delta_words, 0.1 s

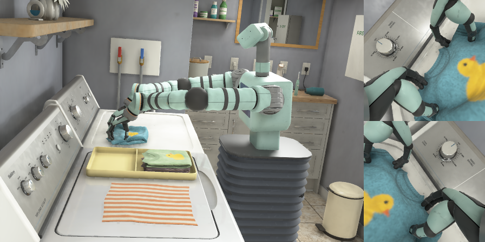R -257 532 1759, 2 100 1, -94 2 -33, 45, tips 13 10 104, 17 68 105, 3 67 106. L -235 532 1619, 3 100 0, 99 -3 -15, 44, tips 12 -11 104, 18 -68 105, 3 -68 105. Base. Camera 529, 2 26 97, 100 -8 0

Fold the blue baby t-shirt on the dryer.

R left 1 down 2 tipaway 0 close 18t501515498i500492499m500495499 L left 2 down 2 close 20t501484498i500510499m500505499 B500500500
